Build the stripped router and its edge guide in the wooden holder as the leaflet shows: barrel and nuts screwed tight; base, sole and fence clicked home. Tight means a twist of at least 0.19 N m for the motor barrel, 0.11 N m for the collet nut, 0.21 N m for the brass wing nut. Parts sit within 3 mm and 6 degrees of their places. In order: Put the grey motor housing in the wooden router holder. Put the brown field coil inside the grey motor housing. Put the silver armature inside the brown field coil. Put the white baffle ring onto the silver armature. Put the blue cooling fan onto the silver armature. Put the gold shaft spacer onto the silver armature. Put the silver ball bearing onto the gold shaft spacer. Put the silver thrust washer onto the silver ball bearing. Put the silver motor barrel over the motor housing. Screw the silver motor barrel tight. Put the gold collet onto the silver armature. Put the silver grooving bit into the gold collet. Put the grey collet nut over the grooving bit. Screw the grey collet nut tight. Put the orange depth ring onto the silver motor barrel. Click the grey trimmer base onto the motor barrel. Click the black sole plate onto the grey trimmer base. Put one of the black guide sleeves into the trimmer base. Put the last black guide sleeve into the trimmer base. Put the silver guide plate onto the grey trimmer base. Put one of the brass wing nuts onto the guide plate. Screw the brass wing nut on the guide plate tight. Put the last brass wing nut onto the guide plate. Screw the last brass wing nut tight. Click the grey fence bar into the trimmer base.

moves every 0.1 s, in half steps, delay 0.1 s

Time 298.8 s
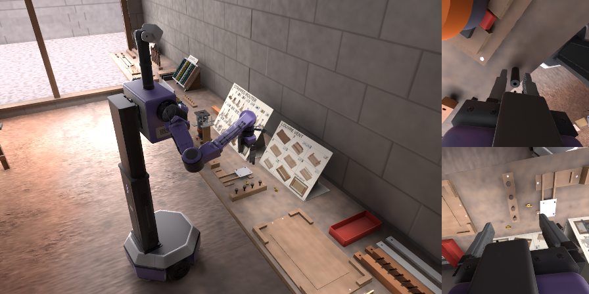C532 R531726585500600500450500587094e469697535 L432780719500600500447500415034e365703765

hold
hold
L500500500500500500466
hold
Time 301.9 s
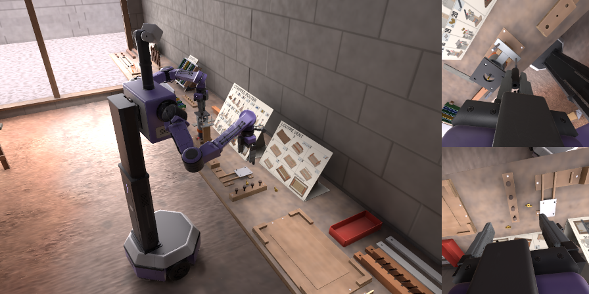C532 R531726585500600500450500587094e469697535 L467718702500600500447500415017e407675760

hold
L502504500
L502508498
L502510498
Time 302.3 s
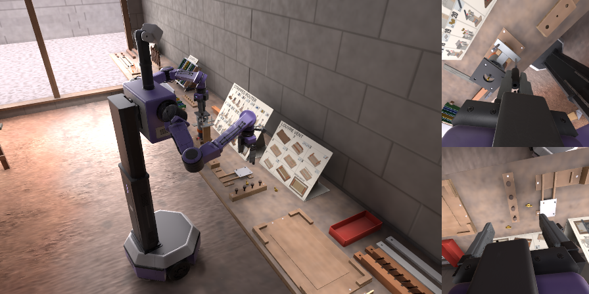C532 R531726585500600500450500587094e469697535 L467718702500600500447500415017e407675760

L502510498
L500508498
L500508500
L498508500498500500500
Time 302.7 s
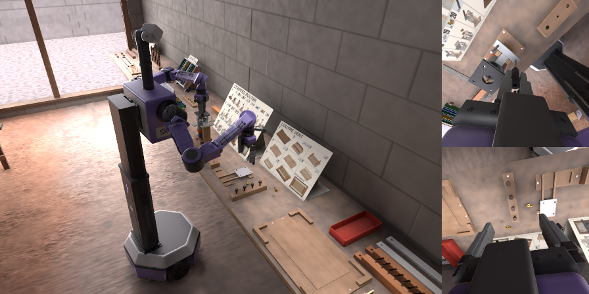C532 R532726584500600500450500587094e469697535 L467719702500600500447500415017e408675760

L498508500
hold
L500502500
hold
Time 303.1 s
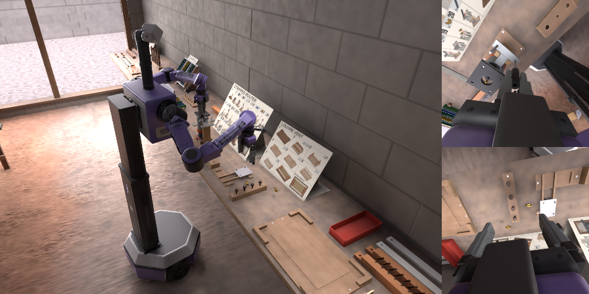C532 R531726585500600500450500587094e469697535 L467721702500600499447500415017e407676760

hold
L500516500
L500534500e503526495
L500552500e498542498
L500564500e496546499
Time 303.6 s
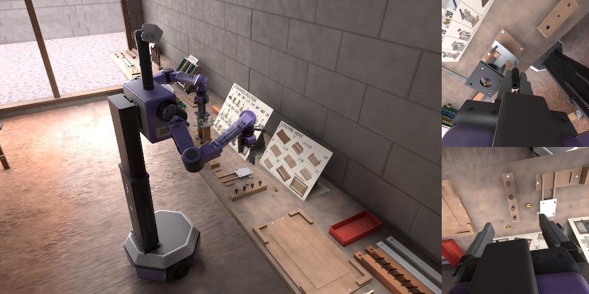C532 R531726584500600500450500587094e469697535 L467723702500600499447500415017e407678760

L500566500500500500500e494546499
L498564500e495540497
L498550500e495534497
L498536500
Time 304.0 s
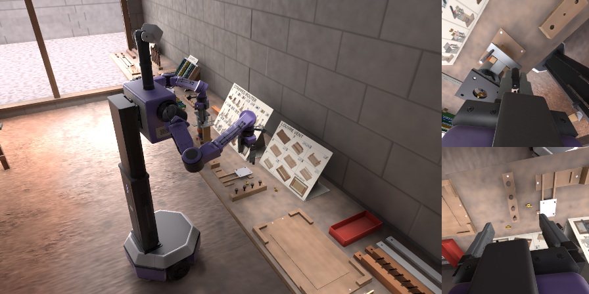C532 R532726585500600500450500587094e469697535 L467734702500600499447499415017e407685760

L500520500
hold
hold
hold
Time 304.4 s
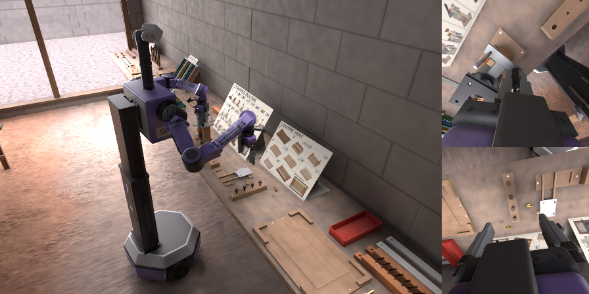C532 R531726585500600500450500587094e469697535 L467737702500600499447499415017e406688760

L500502500500500500517
hold
hold
hold
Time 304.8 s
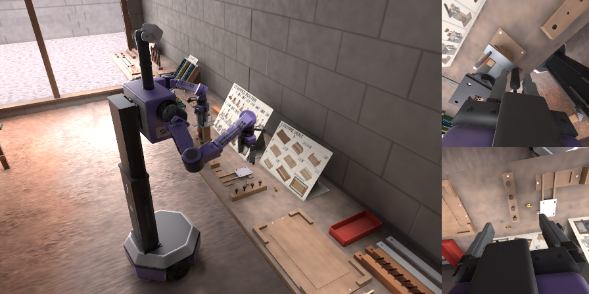C532 R531726585500600500450500587094e469697535 L467737702500600499447499415034e406688760

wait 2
R500500500500500500460 L500478500
R500500500500500500460 L500452502
R500500500500500500461 L497418508500498500500e503446506
L491398519500492500500e491436511
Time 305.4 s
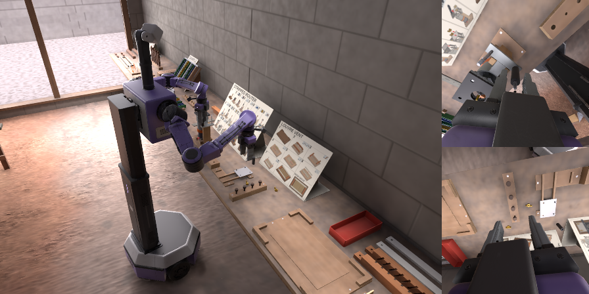C532 R532726585500600500450500587054e469697535 L467735702500600499447499415034e407686760

L475404550500482500500e461436526
R501500504500502500500 L459428582500470500500e429450538
R507508519500512500500 L445460609500462502500e399470544
R515518538500524500500 L434486622500456502500e383486543
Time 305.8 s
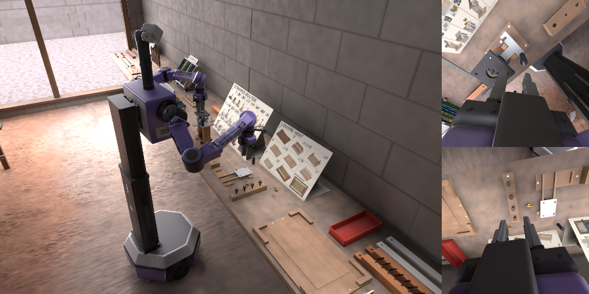C532 R532726585500600500451500587034e469697535 L464719710500600500456500410034e402677763

R529536563500540500500 L429502627500454502500
R540548583500554500500e563492534 L425510628500452502500e364502527
R544558601500562498500e575462534 L419512625500452502500e363504517
R545560607500566498500e584426535 L415512617500454502500e366506507
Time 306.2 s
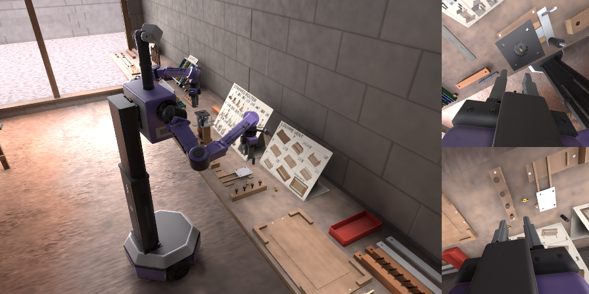C532 R536732594499600500470500595034e476698538 L453719729500600499480500402034e383675770

R535552592500558498500e575402530 L427510597500462502500
R527538563500546498500e562356526 L442508573502472502500
R521528546502536498500e552324539 L455506553502478502500
R518524540504532497500e543342548 L461504542502482502500
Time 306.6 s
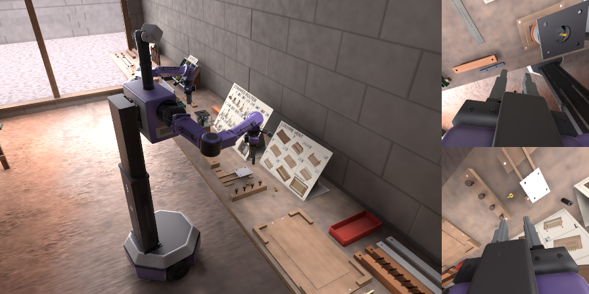C532 R541740608499600498498502600034e489683543 L442720744500600499500499400034e364676771

R515524546504530499500e540384557 L463504540500482500500
R515530561504534499500e546426570 L454508549500480500500
R520540584502544500500 L435508568500470500500
R521550606502556498500 L415510585500462500500
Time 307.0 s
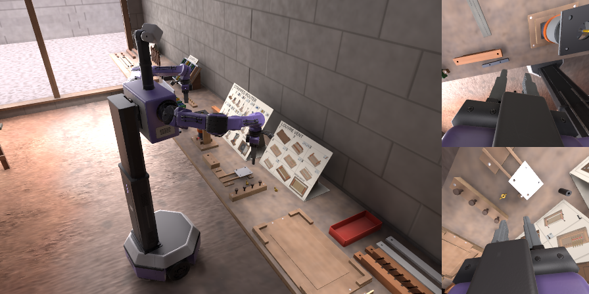C532 R544744615499600499517501599034e496661551 L436721751500600500510500400034e356676769

R519560624502562498500 L398510593500456500500
R514562631504566497500 L388510594500454500500
R509564634504566499500 L384510591500454500500
R504562631504566499500 L381510585500452502500
